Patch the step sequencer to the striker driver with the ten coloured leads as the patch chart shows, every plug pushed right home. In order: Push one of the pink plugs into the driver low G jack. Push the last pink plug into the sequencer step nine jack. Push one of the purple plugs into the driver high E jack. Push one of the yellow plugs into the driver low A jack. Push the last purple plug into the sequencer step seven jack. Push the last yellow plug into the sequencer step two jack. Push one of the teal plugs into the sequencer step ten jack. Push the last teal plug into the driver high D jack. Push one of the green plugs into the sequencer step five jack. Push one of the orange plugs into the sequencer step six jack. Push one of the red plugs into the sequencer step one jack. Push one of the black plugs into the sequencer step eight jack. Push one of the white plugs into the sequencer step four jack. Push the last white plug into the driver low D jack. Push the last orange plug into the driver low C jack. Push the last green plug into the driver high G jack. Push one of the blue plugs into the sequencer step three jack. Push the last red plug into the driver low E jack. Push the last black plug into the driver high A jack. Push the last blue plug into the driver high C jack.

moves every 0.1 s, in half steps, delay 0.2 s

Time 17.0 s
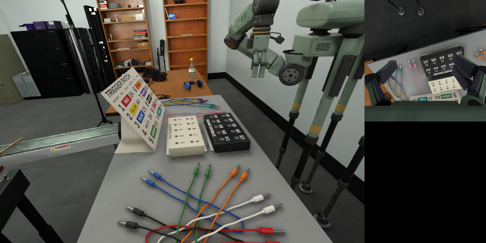C530 R576549434500600500477500403120e575520518

hold
R500494500
R500484500e500484500
R500472500e500470500
R500472500e498468501
R500484500
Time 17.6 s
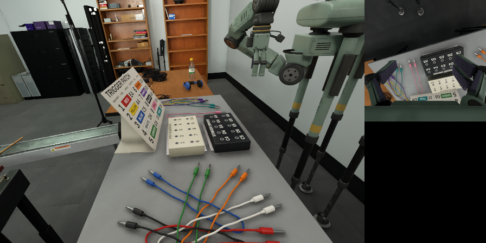C530 R576546434500600500477500403120e575519518

hold
R500500500
hold
hold
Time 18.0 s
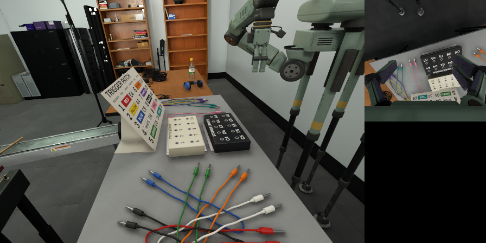C530 R575544434500600500477500403120e575515518

R500492500503512501460
R498486501508528503460
R496484500512544504460
R494490500515554505460e511466478
R490496502516558507460e504476477
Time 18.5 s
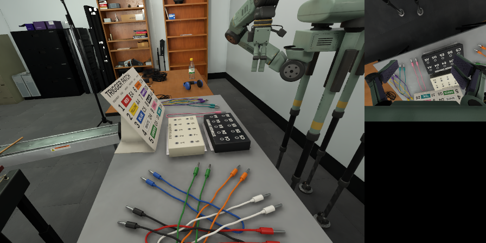C530 R575542434499600502469502405113e576512518

R489500505516558507460e494488474
R483504507516560507460e503482480
R481508508516560507460e503484481
R477512512516558507460e500492485
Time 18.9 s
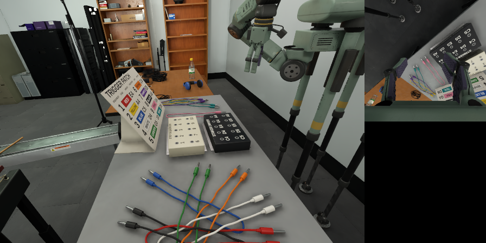C530 R574541434499599514434509425078e578506513

R473516513516558507460e492500486
R468522513516560507467e488504487
R467526515516558507500e490504491
R464532517516558507500e493506492
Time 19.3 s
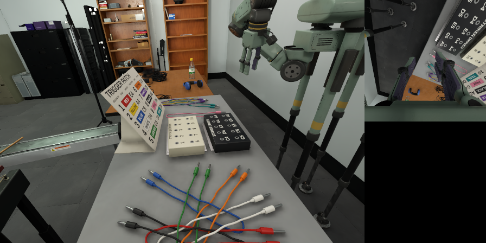C530 R568544437504597526407513465037e577504509

R463534519516558507500e493506494
R461538520516558507500e494506496
R461540520514558507500e490510497
R459546521516558507500e483524500
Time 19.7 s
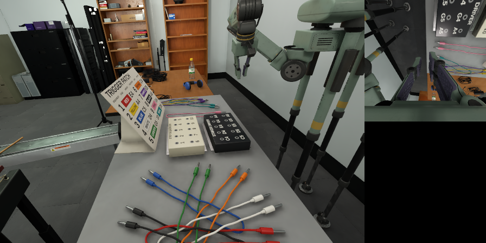C530 R562550440512594533401511503018e575505507

R459548521516558507500e483524500
R459550521516558507500e488516498
R463548519516558508500e493508499
R464550519516558508500e493510499
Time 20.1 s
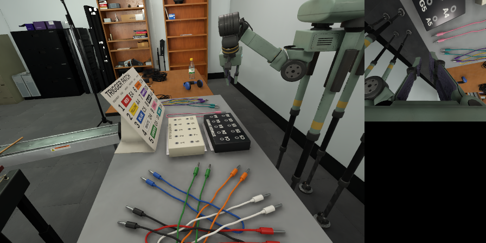C530 R552560446524590536413504549018e572509507

R466552518514558507500e493510499
R469556519514558507500e485528506
R471554518516558507500e481542512
R474554515516558507500e483538511
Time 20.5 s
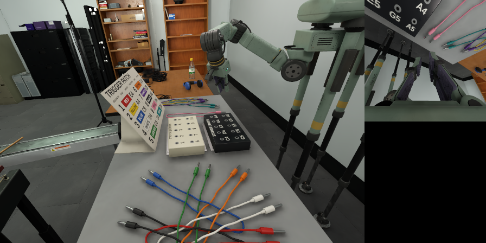C530 R546569449534588534437494577018e571511506

R477554513516558507500
R483554511516558507500
R485558510516558507500
R488560507511544506500
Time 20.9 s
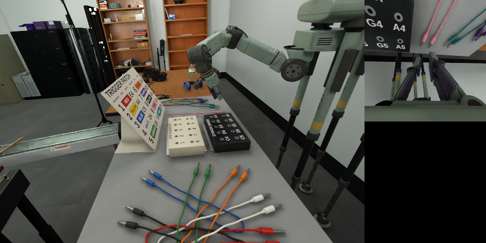C530 R540582453545585527479481596018e567519508

R493560505507530506500
R497552503503516503500
R498536501
R500518500
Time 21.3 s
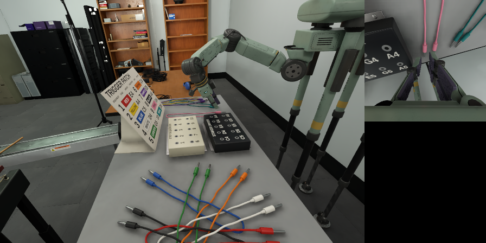C530 R538594454548585520508473596018e565523510

R500508500
hold
hold
hold
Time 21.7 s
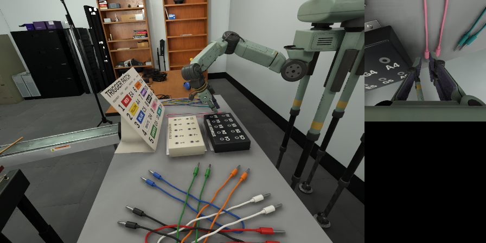C530 R538598454549585519509473596018e565525510

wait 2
R514512507500498500500
R525524514500496500500
R521530515500496500500
R508526510
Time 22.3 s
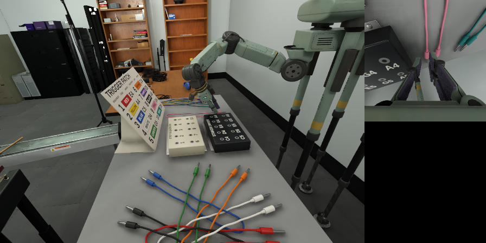C530 R539599455548585520508473596018e565525510

R500522506
R498516505
R499512503
R501508502
